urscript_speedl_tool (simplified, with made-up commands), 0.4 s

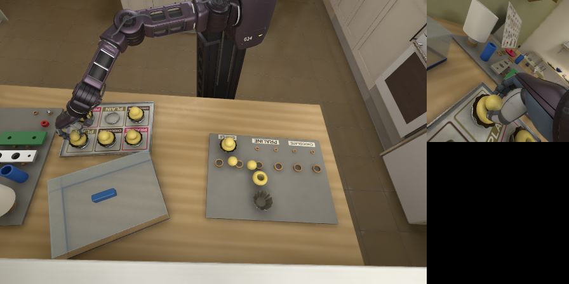R -456 706 396, -6 99 -10, -96 -8 -26, 28, tips 12 17 105, 20 59 106, 5 58 106, -8 35 51, -18 34 46. Base. Camera 770, 6 87 48, 100 -7 0

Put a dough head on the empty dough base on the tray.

speedl(in_tool([0.022, -0.016, -0.087, 0.00, 0.00, -0.02]), a=5)
rq_move(24)
set_thumb([0.001, -0.057, 0.000])
set_index([0.000, 0.064, -0.001])
set_middle([0.000, 0.063, -0.001])
set_ring([0.000, -0.003, 0.006])
set_little([0.000, 0.000, 0.003])
set_base([0.000, 0.000, 0.000])
